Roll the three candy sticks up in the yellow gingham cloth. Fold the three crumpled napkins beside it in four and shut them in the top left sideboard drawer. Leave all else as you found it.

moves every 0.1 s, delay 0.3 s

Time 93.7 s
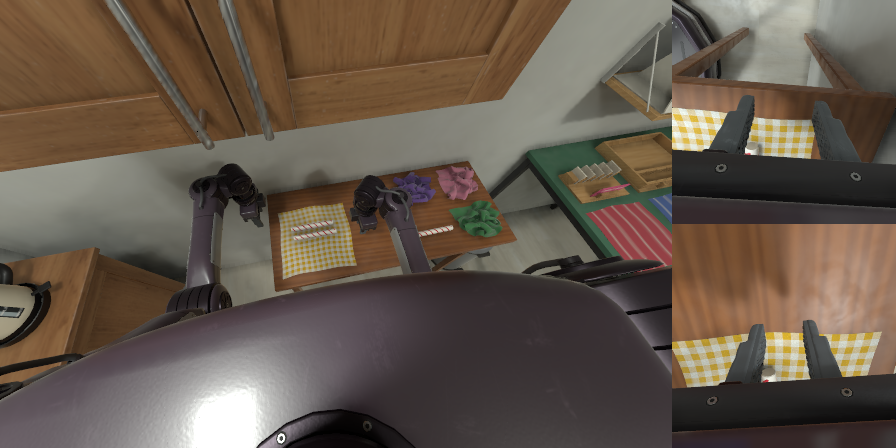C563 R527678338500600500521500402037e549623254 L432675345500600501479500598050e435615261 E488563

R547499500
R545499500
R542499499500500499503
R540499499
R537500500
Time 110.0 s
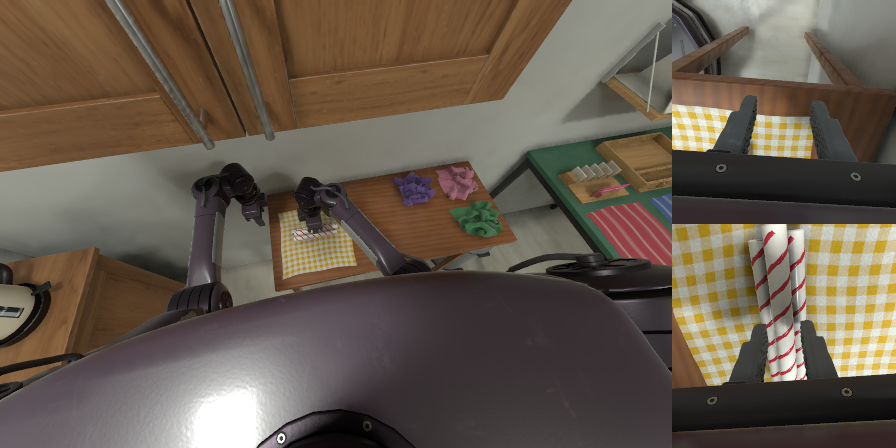C563 R480681339500600500521500402028e539618274 L434675345500600500479500598043e436614262 E488563

R512497522 L519502509
R513498524 L520502510500500500497
R513498524 L520503510
R512498522 L519503510501500500497
R510498519 L516503509
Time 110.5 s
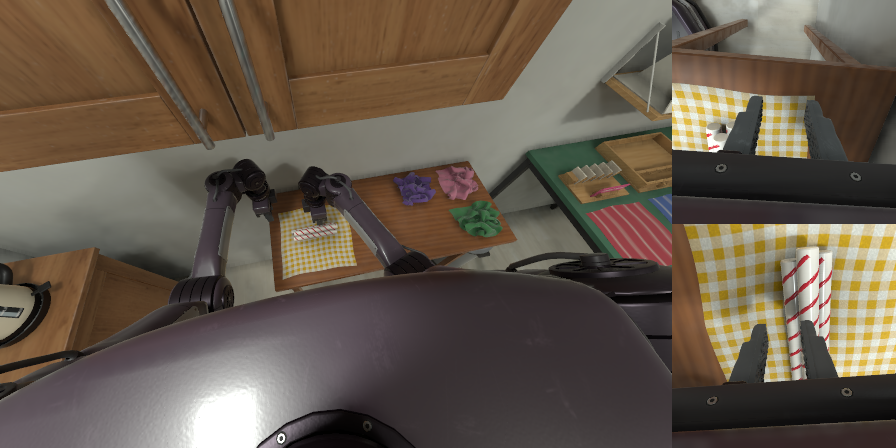C563 R484680348500600500521500402028e539616278 L442676350500600500479500598036e437612265 E488563

R508498516 L514503507
R507500513 L513505506500500500500
R505502510 L511505506
R504505508 L509506505
R504507507 L508507504500500500497
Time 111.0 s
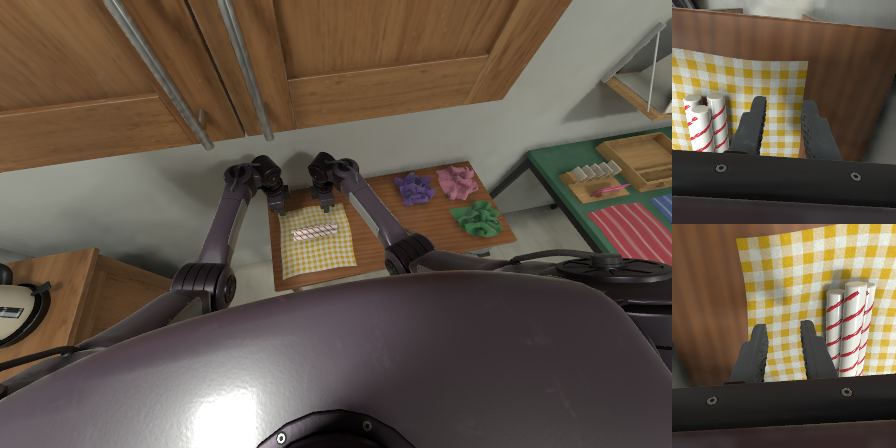C563 R490679360500600500521500402028e539611287 L452679355500600500479500598030e438608272 E488563

R503508506 L507509503500500500497
R502508504 L506508503
R501504502 L503504501
L501500499
R500499498
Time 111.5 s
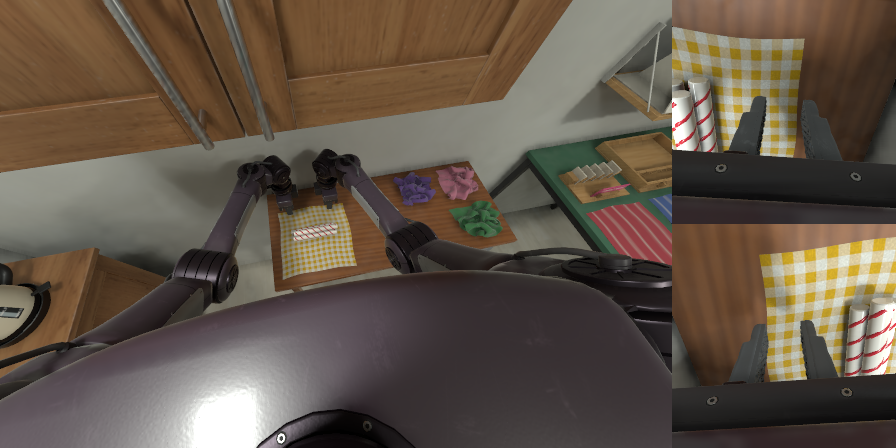C563 R492683365500600500521500402028e539609291 L456683359500600500479500598030e439605276 E488563

hold
hold
hold
R501504499 L500503499
R501508499 L500508499
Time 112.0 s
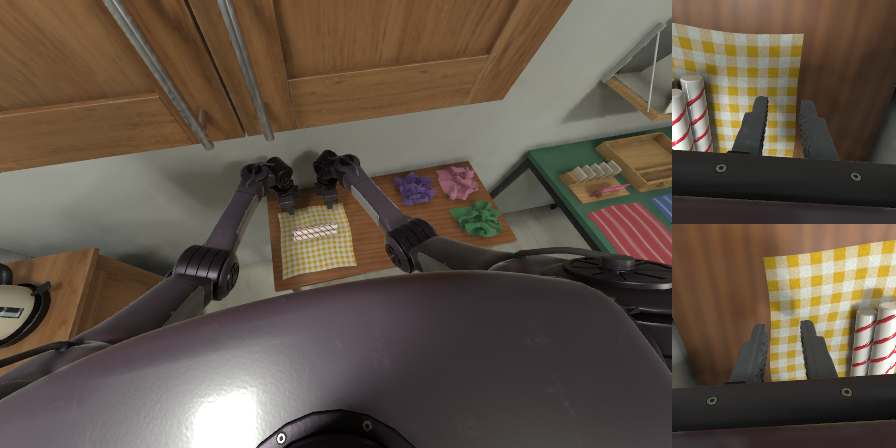C563 R492684365500600500521500402028e539608292 L457684359500600500479500598027e440604277 E488563

R500509499 L501509499
R500507499 L500508499
R500506499 L500506498
R500505498 L500504498
R500504498 L500504498
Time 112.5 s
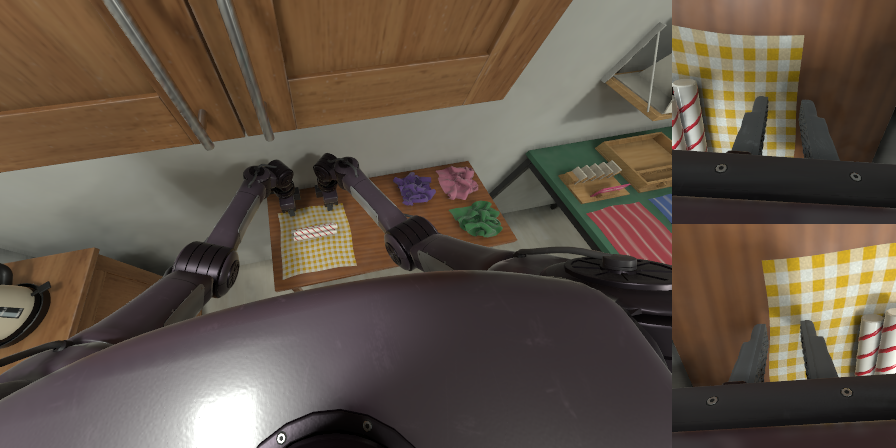C563 R492688365500600500521500402028e539607293 L457688359500600500479500598027e440603278 E488563

R501504499 L500503499
R501503499 L500502498
R500502499 L500502498
R500501499
R500500498 L500500498
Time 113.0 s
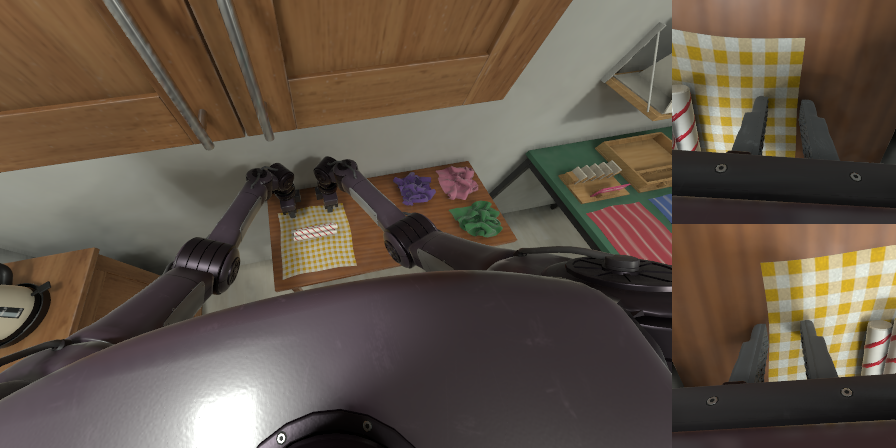C563 R492691366500600500521500402028e538606294 L457691359500600500479500598027e440602279 E488563

hold
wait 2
R501500499
R501500499500500500495 L500500498500500500496
hold
hold
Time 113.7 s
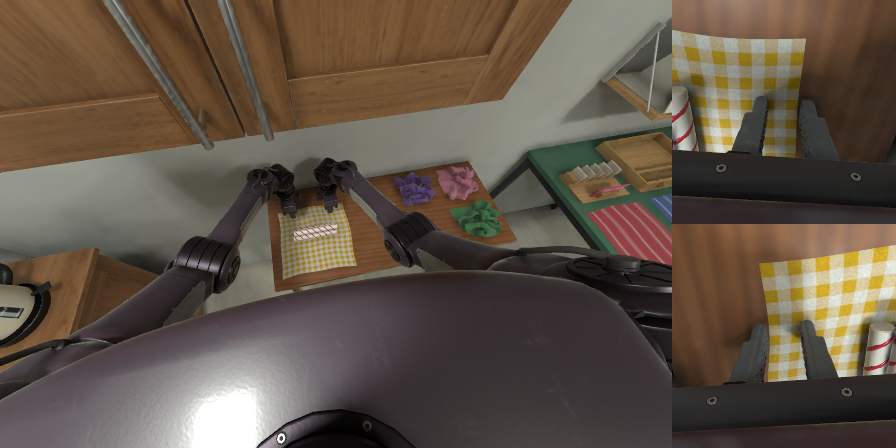C563 R492692366500600500521500402028e538606295 L457692359500600500479500598027e441601280 E488563

hold
hold
hold
R500500498500500500496 L500500498501500500496
hold
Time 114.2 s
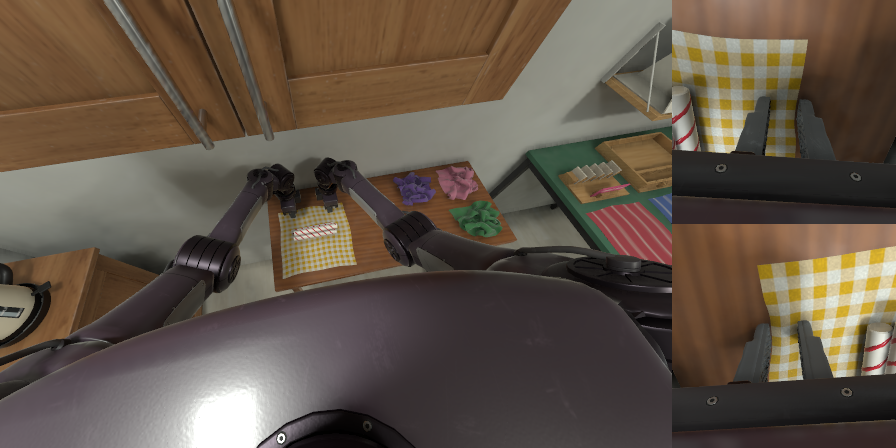C563 R492692366500600500521500402023e538606295 L457692360500600500479500598023e441601280 E488563

R501500497500500500495 L500500496500500500495
R501500496
R501500496500500500497 L501500495500500500496
R501500496
R501500496500500500497 L500500495500500500497
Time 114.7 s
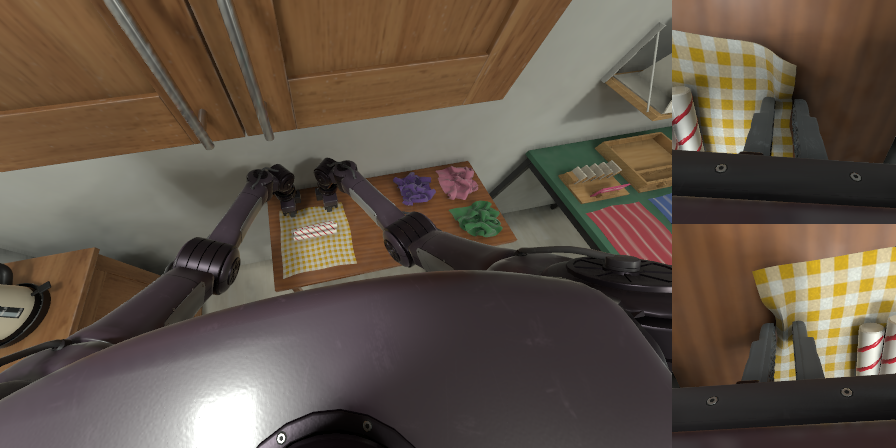C563 R492692365500600500521500402014e538606295 L457692359500600500479500598015e441602279 E488563

R502500496
R502500496500500500497 L500500496500500500497
R501500496 L500500495
R501500496 L500500494500500500497
R502500496 L500500494
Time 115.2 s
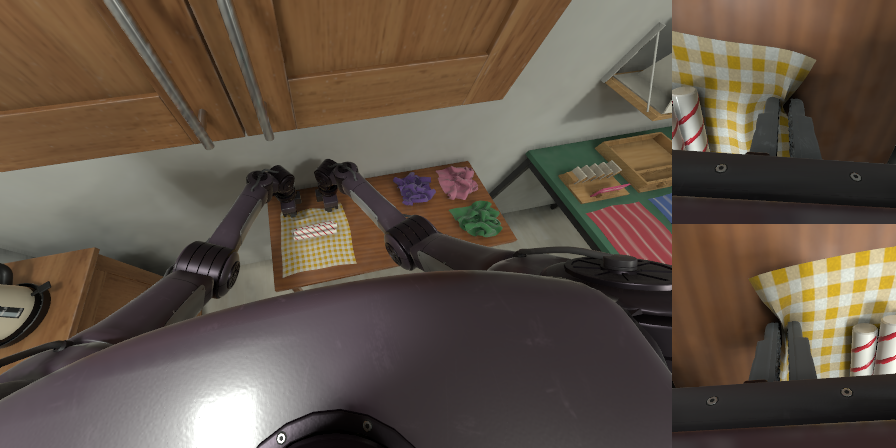C563 R492692364500600500521500402002e539608293 L457692358500600500479500598002e440603278 E488563

R502500496 L500500495
L500500496500500500505
hold
R501500498
hold
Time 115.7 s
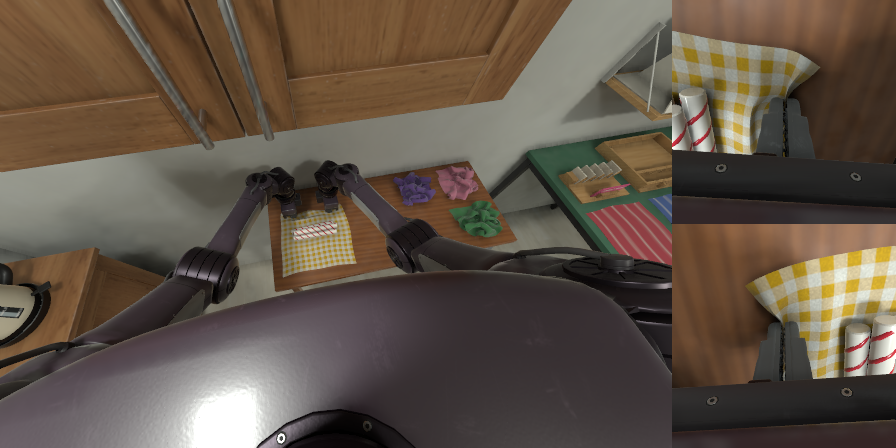C563 R493692363499600500521500402002e539609292 L457692357500600501480499598002e439605276 E488563

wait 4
R501493497 L500493498
R502486495 L501485497
R501482494 L501481495
R501483492 L501481494
R501483491502500500500 L501482492501500501500
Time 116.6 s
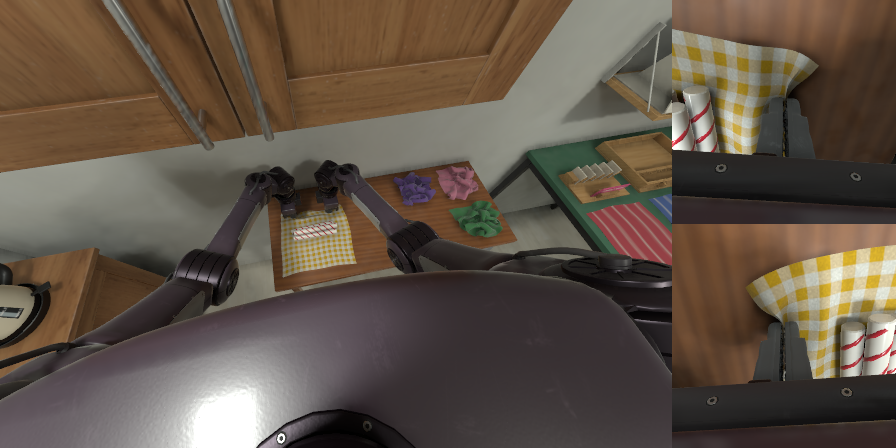C563 R493690362500600500521500402002e540609291 L458690356501600501480500598002e439606275 E488563

R502484490503500500500 L502482490502500501500
R503486488503500500500 L503484487503500501500
R503488487504500501500 L503485485504500501500
R503490486507500501500 L503488482507500502500
R504492484510501502500 L503491481510500502500
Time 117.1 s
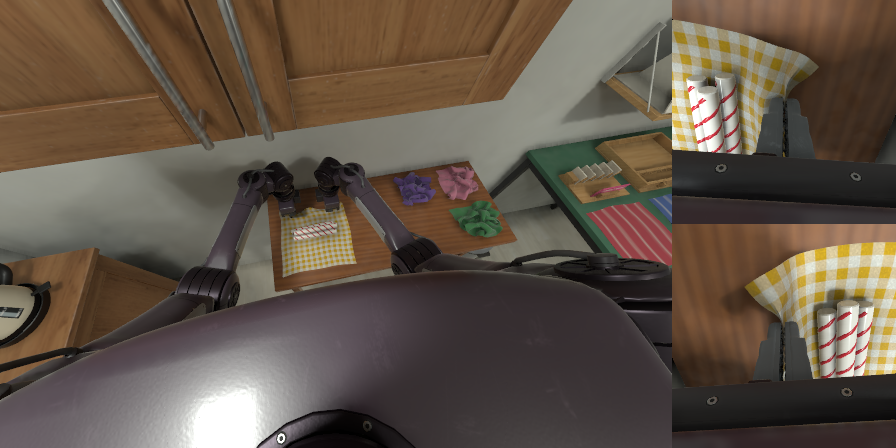C563 R494681357499600504521504402002e543615282 L459680352499600504480496598002e439612266 E488563

R505494482512500502500e529510476 L503493480512500502500
R504496482513500502500e535506480 L503494479513500503500
R503498483515500503500e546500490 L504498479514500504500
R503501484517500504500e555492502 L505502481516500503500
R503505484517500504500 L505506482518500503500
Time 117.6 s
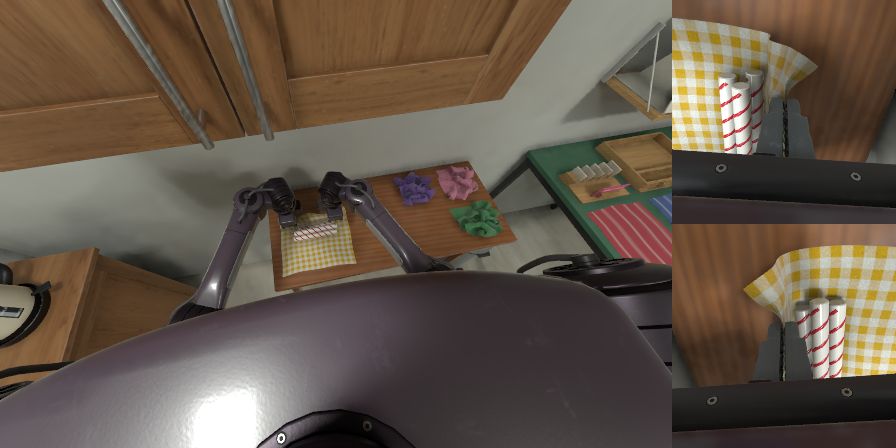C563 R495677350496598520520521404002e553620272 L460675343496598521480479596002e434618252 E488563

R502506485517499504500 L505507484518501503500
R502506489517499504500 L503509486517501503500e462473513
R502507491517500504500 L501509489517500503500e478479517
R502507493517500504500 L501508491517500503500e491486521
R502506495516500503500 L499506493517500504500e502491524
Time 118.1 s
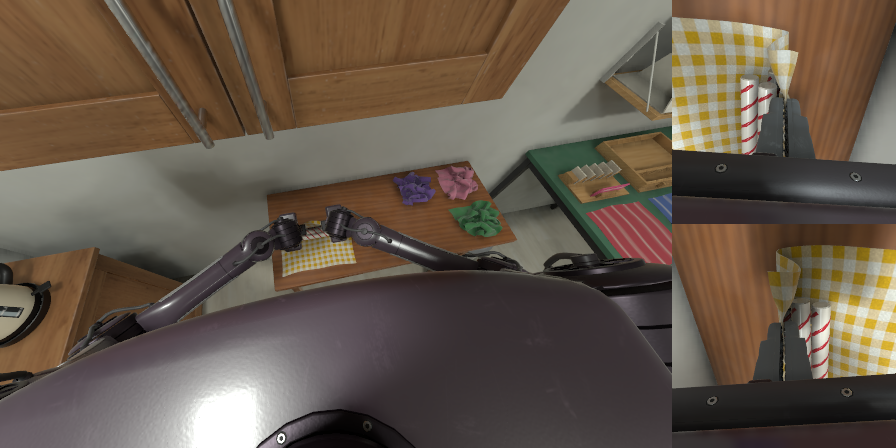C563 R497679342490586550518551416002e581614275 L463677334490586550483449584002e406610246 E488563

R501504496514500502500 L499506495514499503500e509496522
R501503497511500502500 L500505497512499502500
R501503498510500502500 L501504498510500502500
R500502498510500502500 L500504498510500503500
R500501498510501502500 L500504498510499503500
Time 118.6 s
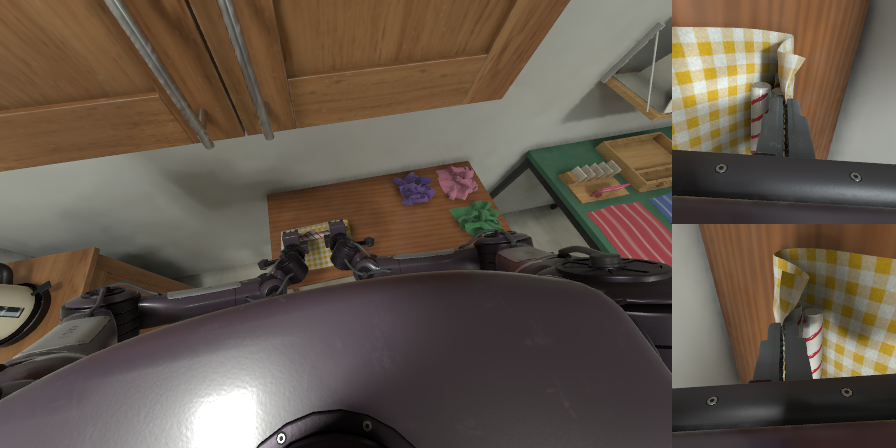C563 R498682339484566573514575435002e583607287 L463682330485566573486425565002e403603258 E488563

R500501499509501502500 L500502499509499502500
R500500499506500501500 L500501499505500501500
L500500499502500500500
hold
R500500500
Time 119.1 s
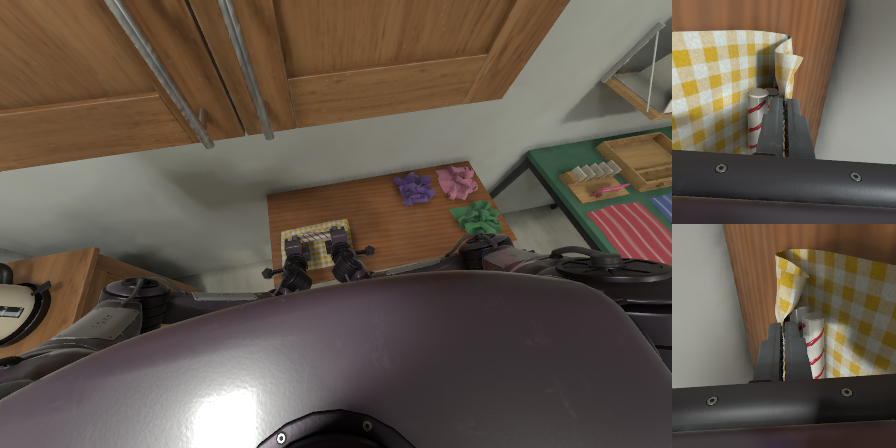C563 R498683339483553583511585448002e577610286 L463683330483553583489415552002e410606261 E488563

hold
hold
hold
R501499497501500500500 L501500497501500500500
R501500495 L501500496
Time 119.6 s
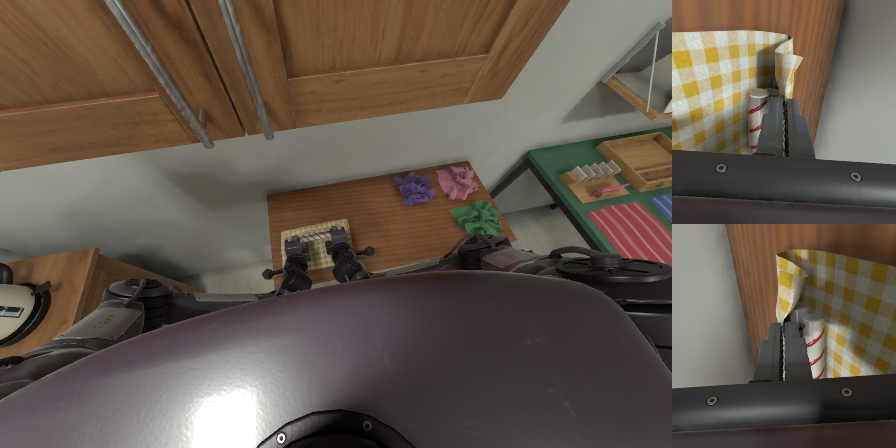C563 R497683339483553583511585448002e577610286 L463683330483553583489415552002e410606261 E488563

R501501494501500500500 L501500495501500501500
R501500495502500501500 L500500495502500501500
R501500495 L500500496
R501501495502500500500 L501500496502500500500
R501501495 L501500495
R501500494501500500500 L501501495501500501500
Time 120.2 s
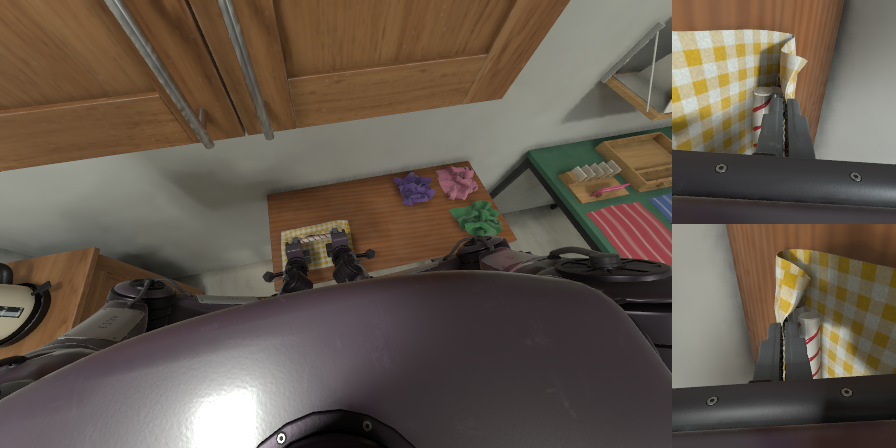C563 R498684337482551584510586450002e576611285 L463684328483551584490414550002e412607261 E488563

R501500495 L501501496501500501500
R501500495502500500500 L501500496502500500500
R501500497 L500499497
hold
hold
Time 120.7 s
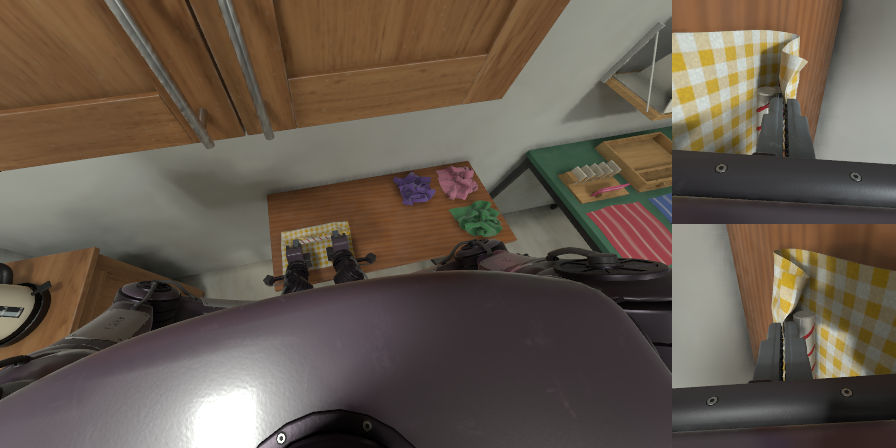C563 R498684335482550585510587451002e576612283 L464684326482549585490413548002e413609260 E488563

L500500499
hold
R500499499500500500512 L500499499500500500512
R500498499 L500498500
R500497500 L500497500
R500497501 L500497500
L500498500
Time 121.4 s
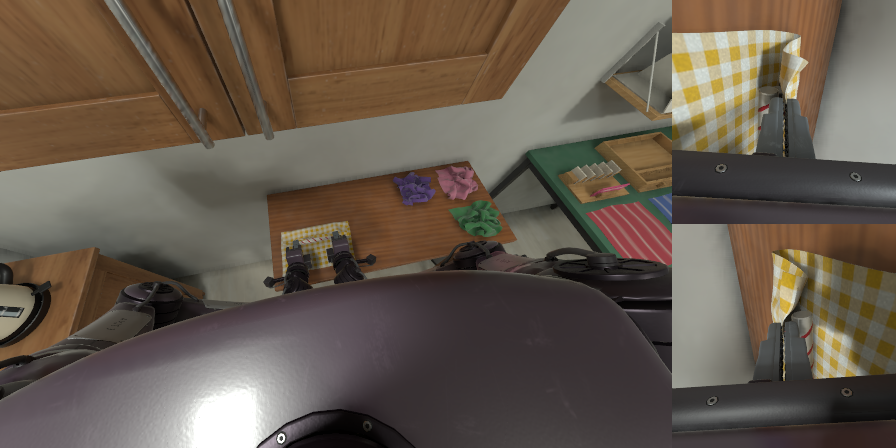C563 R498684334482549586510587453002e575612283 L464685326483548586490412547002e414609260 E488563

R500498500 L500498501
R500498500 L500498500
R500498500
R500498498 L500498498
R501498495 L501498495
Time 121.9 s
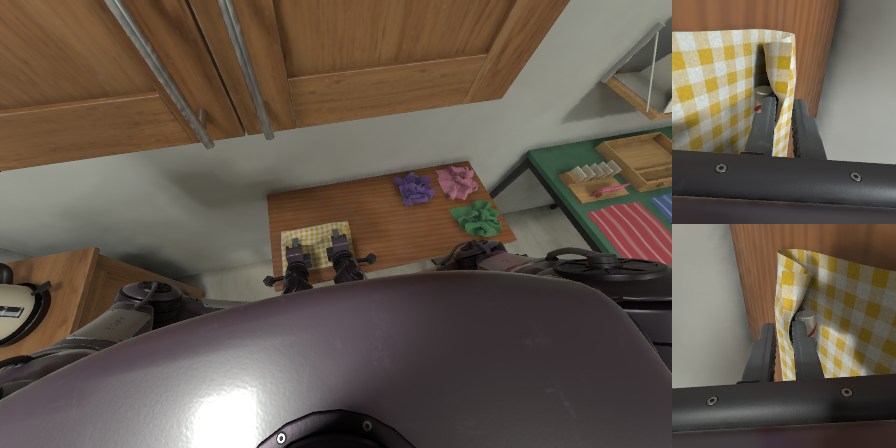C563 R498683335482549586510587453014e575612283 L464683327483548586490412547014e413608260 E488563

R502498491 L502498491
R503498488e500500500 L503498487e502505492
R503499485 L503498486e501507486
R503499485 L502499485e501508484
R502498487 L502498487e501507485
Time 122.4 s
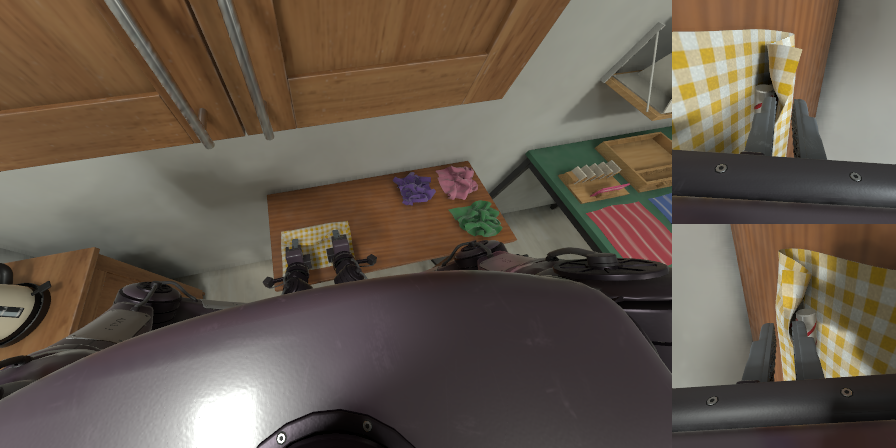C563 R499683333482549586510587453014e576612283 L464683324483548586490412547014e413609259 E488563

R502498490 L502498490e501505489
R501498494496500500500 L502498495496500500500e496500495
R499498498490500498500 L502498499490500498500
R498496501485501497503 L501496502485499497503
R496495502484500497500 L502495504484500497500
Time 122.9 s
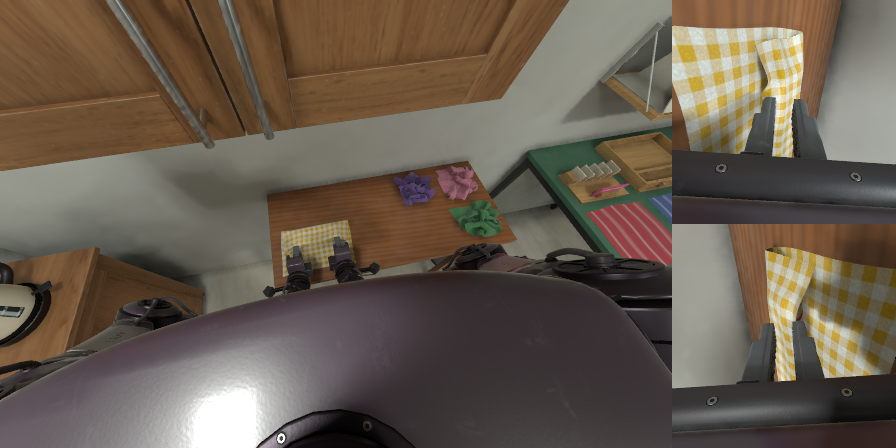C563 R500682326482549585511587452014e577612282 L466682318483549585490413548014e413612252 E488563

R495493503484500497504 L502493506484500496505
R495492503484500497500 L503492507484500496500
R496493503484500497500 L503493507484500496500
R497495504484499497500 L501495507484501497500
R498497504484499497503 L500497506484501497500
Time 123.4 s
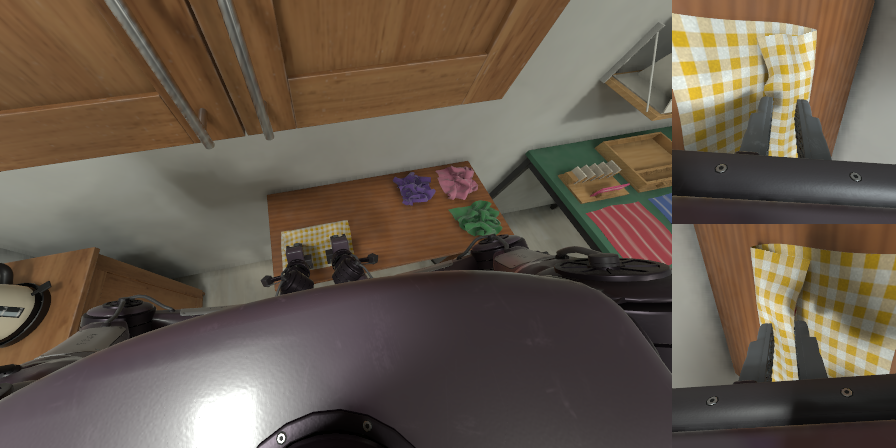C563 R499680327485570570514572432018e583608285 L467680320485570570485428568019e404607252 E488563

R499499504485500497500 L499500505485501497500
R499501505486500497500 L498501505486500497503
R500502506486499497500 L497501506486500497500
R500502506485500497500 L497502506486500497500
R500502506485500497500 L498503506486500497500
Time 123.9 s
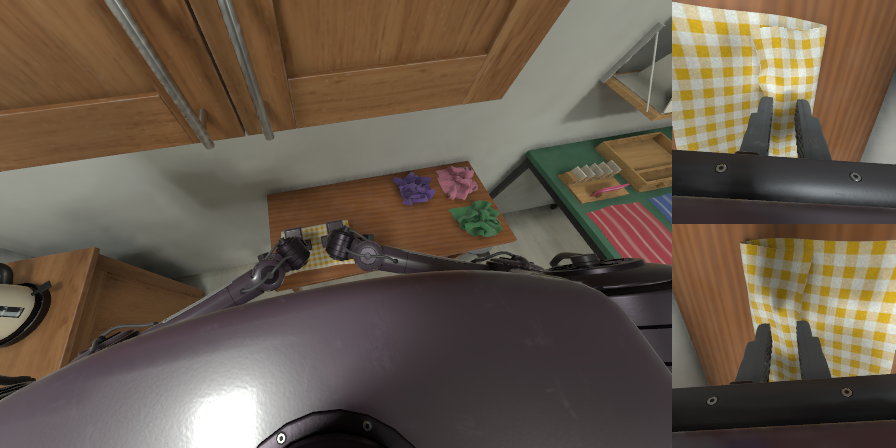C563 R497678330490588547518548414021e585613272 L467678324490588547482452586019e408613238 E488563

R499502506486500497503 L498502506486500497500
R499503506486500497500 L498503506486500497500
R499503507486500497500 L499503506486500497500
R498504507486500496500 L499504507486500498500
R498503505490500497500 L500503505489500498503
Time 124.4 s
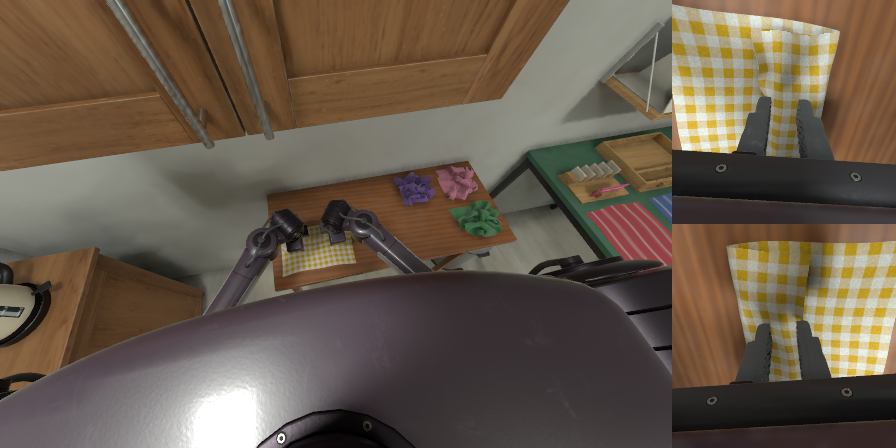C563 R497680333495598520520521404021e563622259 L466680327496598521480479596022e432622234 E488563

R499501502496500499500
hold
hold
hold
R500499500500500500500
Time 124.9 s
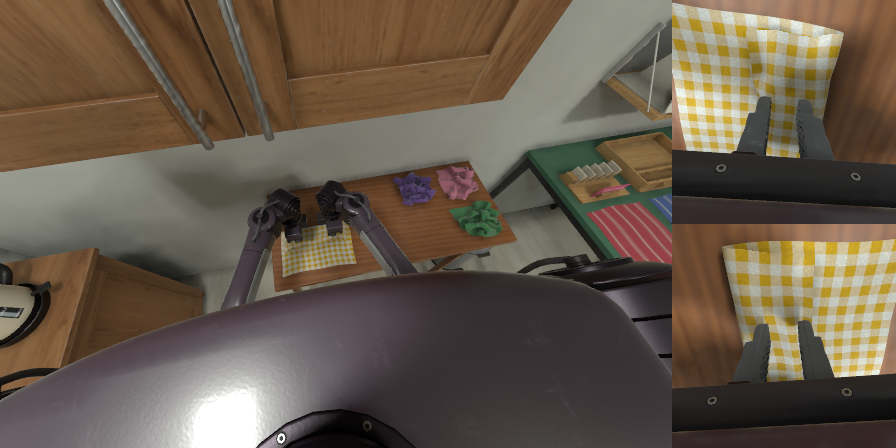C563 R496682336500600500521500402024e547622262 L466682330501600500480500598022e446621242 E488563

hold
hold
hold
hold
R505500483 L502500483
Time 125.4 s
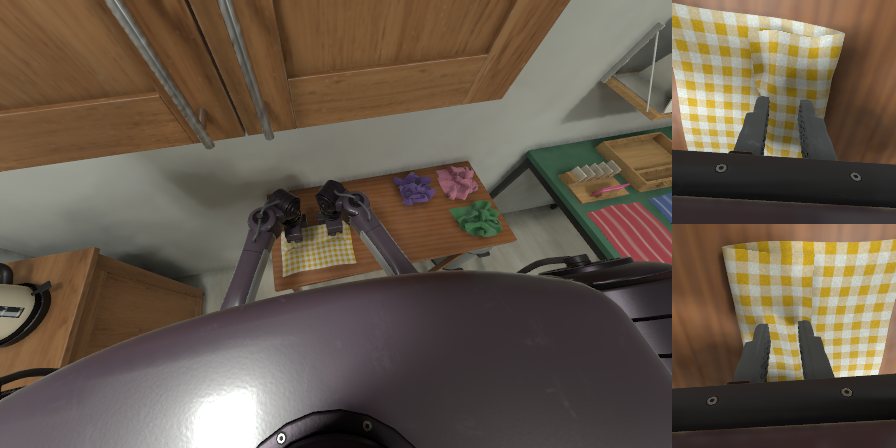C563 R496682336500600500521500402024e547622263 L465682330500600500480500598025e446622243 E488563

R509500469 L504500468
R510500464 L505499464500500500500
R509500467500500500503 L505499468500500500503
R508501472 L503502473
R507502478 L503502477
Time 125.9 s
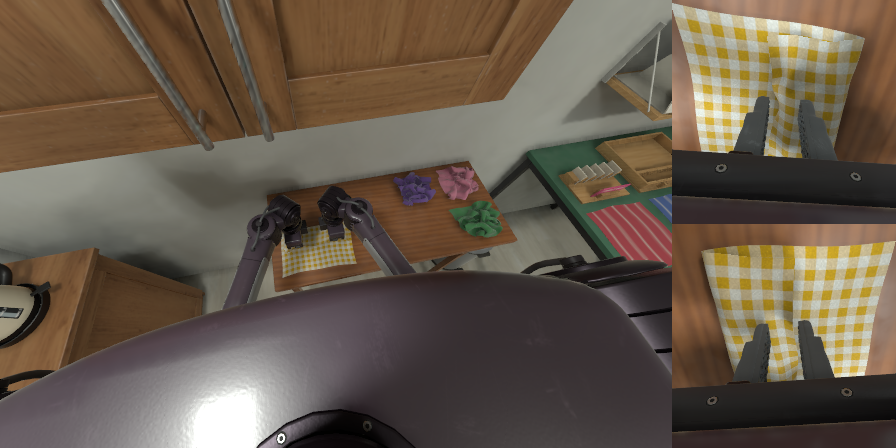C563 R498682328500600500521500402024e551623254 L467682321500600501480499598025e445623232 E488563

R505502481 L502502480
R504502483 L502502483
R504503486 L502503486
R503504489 L502504489
R502506492 L501506492
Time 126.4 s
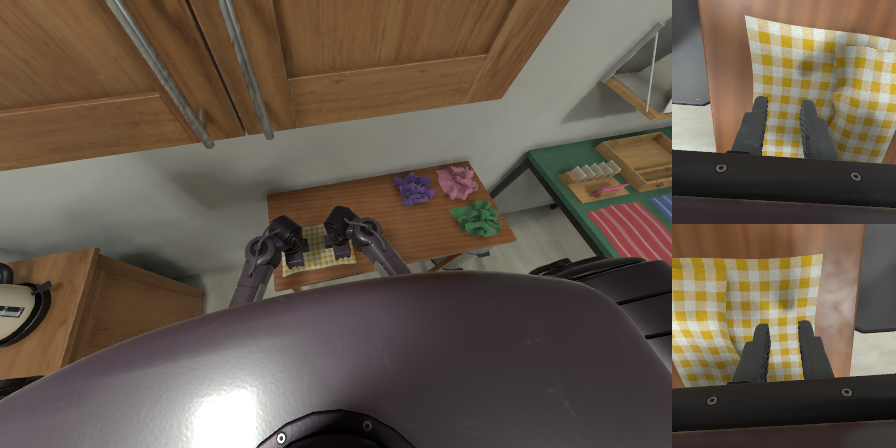C563 R502683315500600500521500402024e558623245 L468683308500600500480500598028e442623222 E488563

R502507495 L500507494
R501505497
L500501498
hold
hold
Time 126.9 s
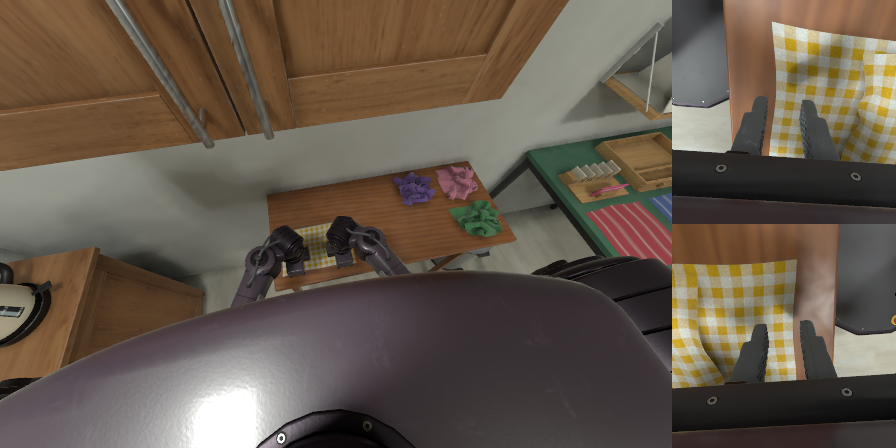C563 R503686311500600500521500402027e561622243 L469686304500600500480500598028e440623220 E488563

hold
hold
R500503500 L500503501
R500506501 L500506503
R500507502 L500507503
R499506502 L500507502
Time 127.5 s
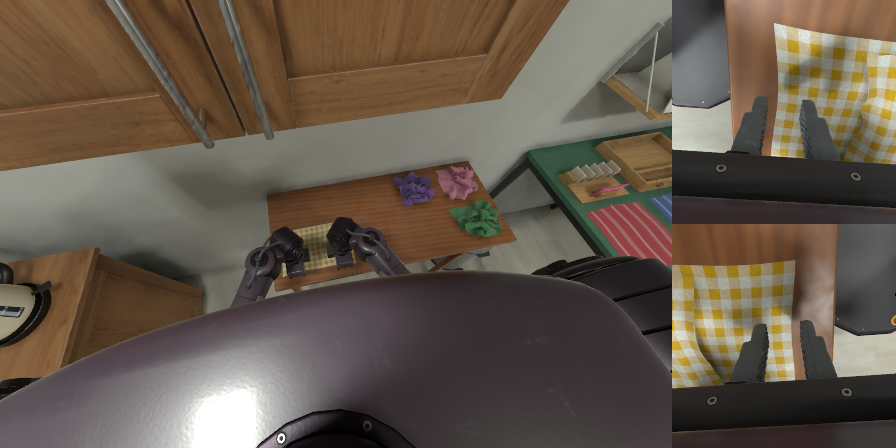C563 R503686311500600500521500402027e561622244 L469687304500600500480500598028e440623220 E488563

R500505501 L499506501
R500505500 L499504501
R500505500 L500504500
R500504500 L501503500
R500503499 L500503499
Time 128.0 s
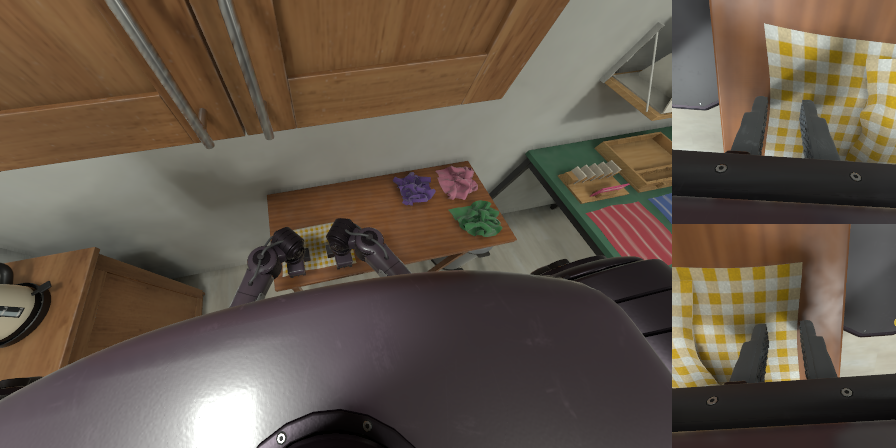C563 R503690312500600500521500402027e561623245 L468690305500600500480500598028e439623222 E488563

R500502499 L500503499
R500502499 L500502499
R500502499 L500501499
hold
hold
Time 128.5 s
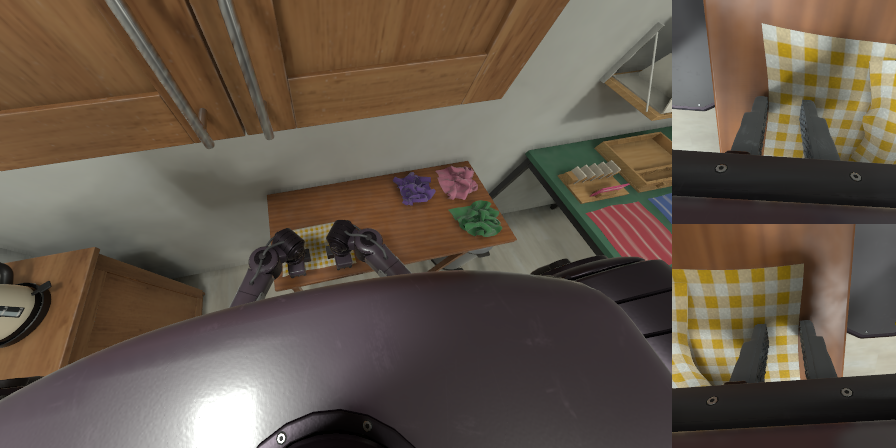C563 R503692312500600500521500402027e562623247 L468692306500600500480500598028e438623223 E488563

hold
R500500500500500500495 L500501499500500500495
hold
hold
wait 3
R500500499500500500496 L500501499500500500496
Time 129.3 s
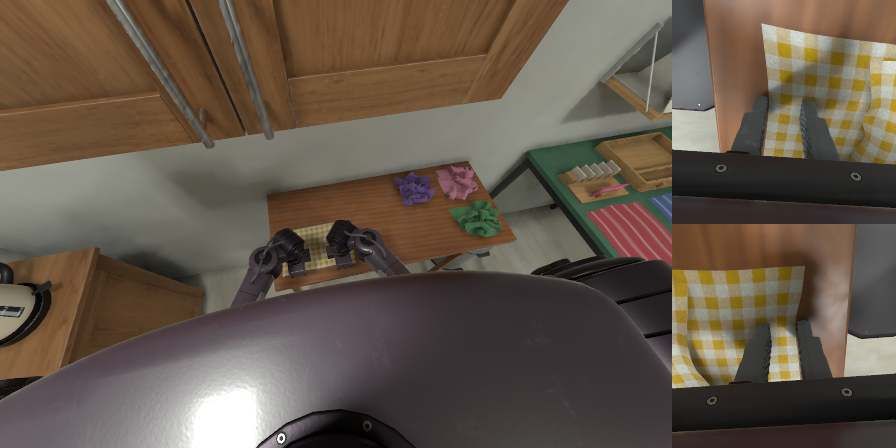C563 R503692312500600500521500402022e562623247 L468692306500600500480500598028e438623223 E488563

R500500500 L500500500
R500500501500500500496 L499500501500500500495
R500500501 L499501501
R500500501500500500496 L500501501500500500497
R500500501 L500500501
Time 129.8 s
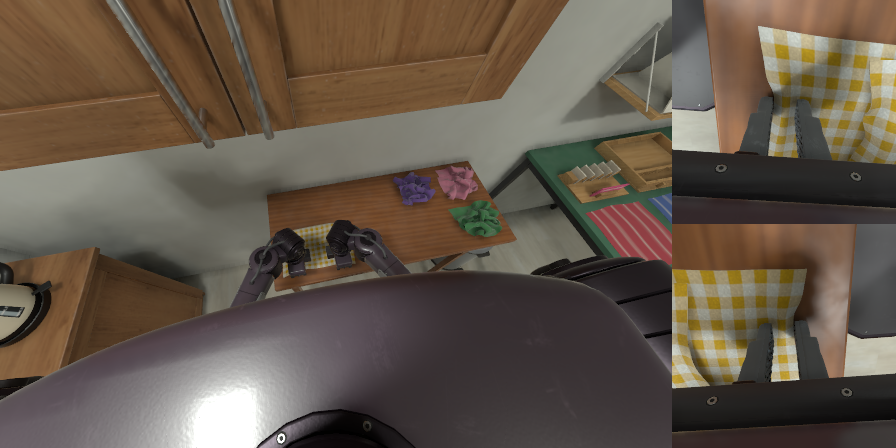C563 R503692312500600500521500402018e561623247 L468692306500600500480500598019e439623223 E488563

R500500501500500500497 L499500501500500500497
R500500501 L499500502
R500500501500500500497 L499500501500500500497
R500500501 L500500501
R500500501 L500501502
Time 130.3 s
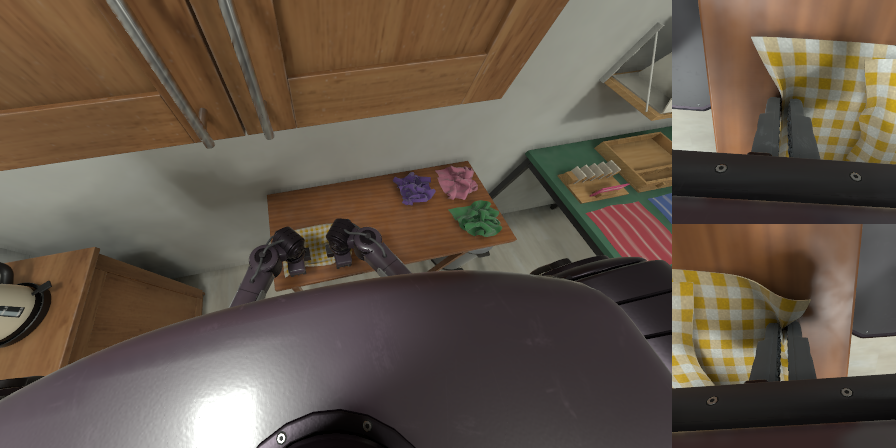C563 R503692313500600500521500402005e561623248 L468692307500600500480500598006e439623224 E488563

R500500502 L499501502
R500500502 L499500502
R500500501501500500505
hold
hold
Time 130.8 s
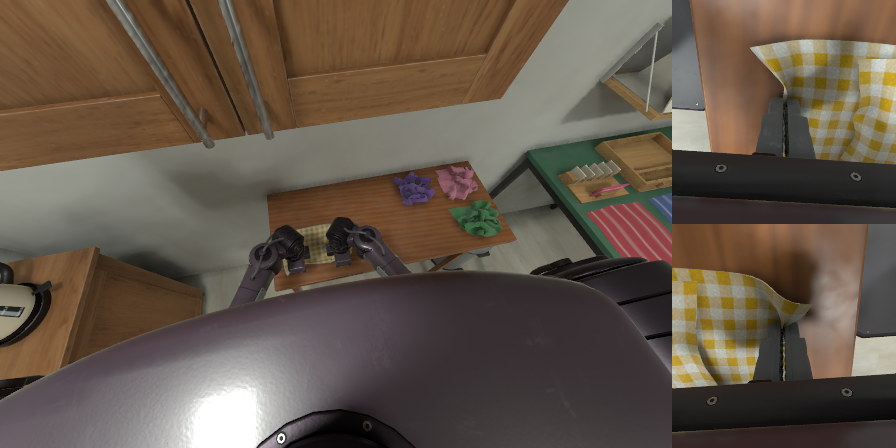C563 R502692314500600499521500402002e560623248 L468692308500600500480500598002e439623225 E488563

hold
hold
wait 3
Le495500507
hold
Le493500512
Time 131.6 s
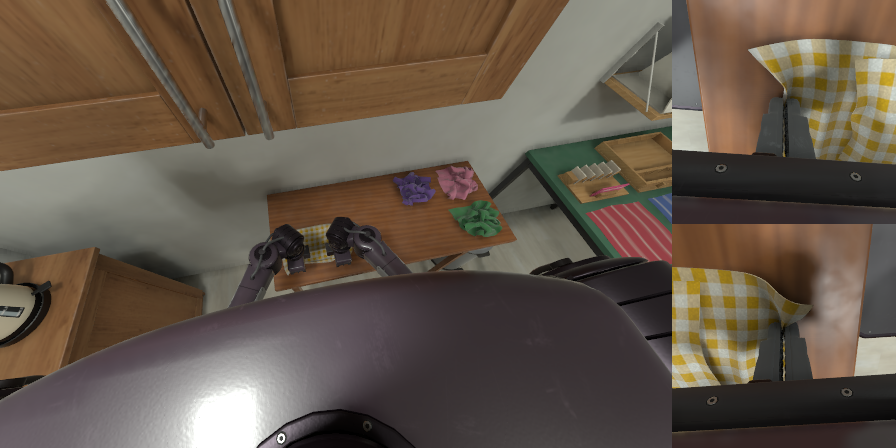C563 R502692314500600500521500402002e560623248 L468692309500600500480500598002e439623225 E488563

Le491499515
Le491499515
Le491499515
Le490498516
Le488497518
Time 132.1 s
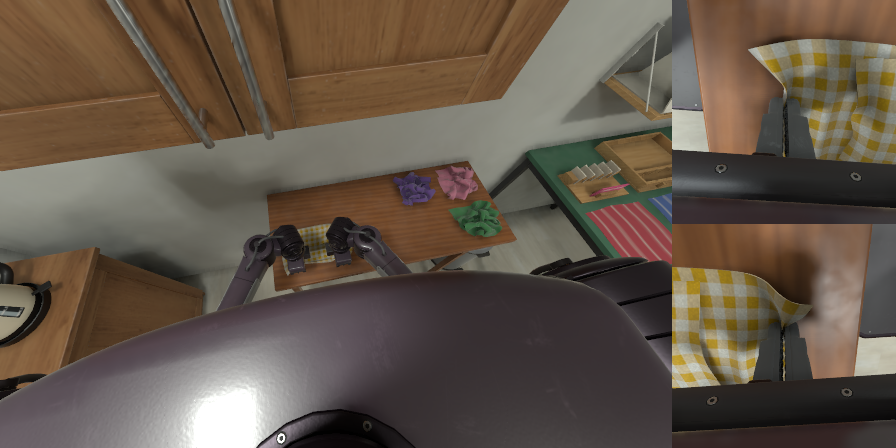C563 R502692314500600500521500402002e561623248 L468692308500600500480500598002e435623231 E488563

L500500500500500500500e486495520
Le484494521
Le483492522
L500500499e482490522
Le481488523
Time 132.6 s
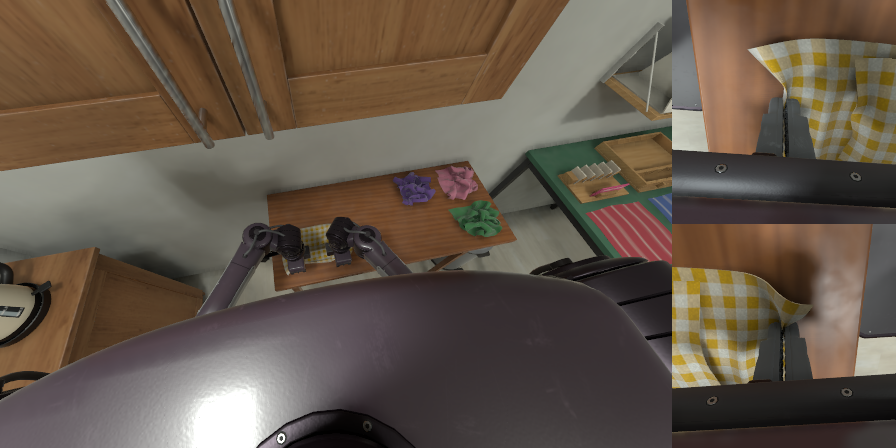C563 R502692314500600500521500402002e561623248 L468692309500600501480499598002e428620240 E488563

Le481487524
Le482486524
Le483484524
Le485482525
L501500499e487482525
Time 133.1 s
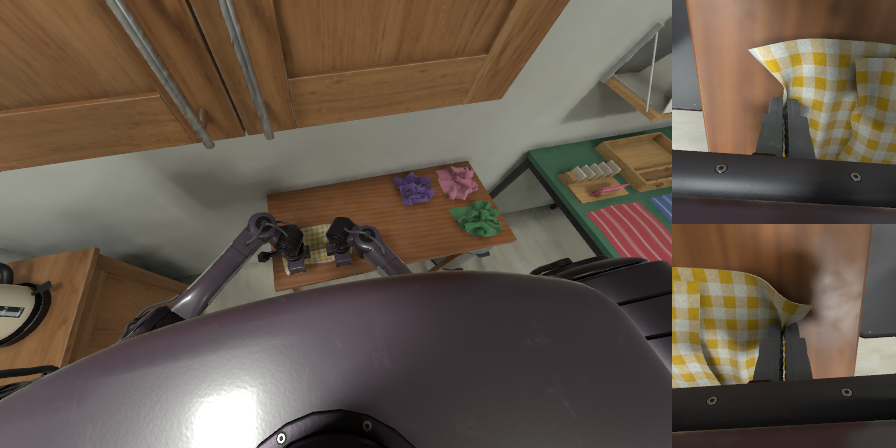C563 R502692314500600500521500402002e561623248 L468692308500600501480499598002e417614252 E488563

Le489481524
Le491480524
Le492479524
Le495478524
Le497477524
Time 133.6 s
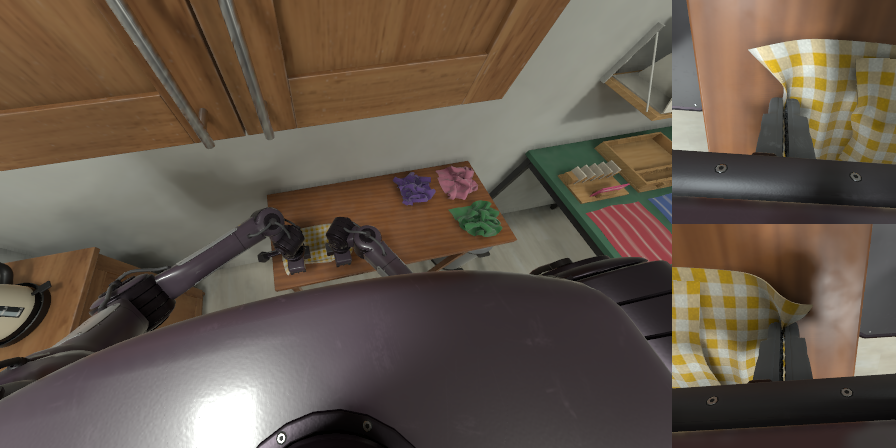C563 R502692314500600500521500402002e561623248 L468692308500600500479500598002e410604265 E488563

R500495500 L501496500e498479521
R500488501 L500489502e498485514
R499483503 L500483504
R498481504 L500482504
R498481506 L499482506
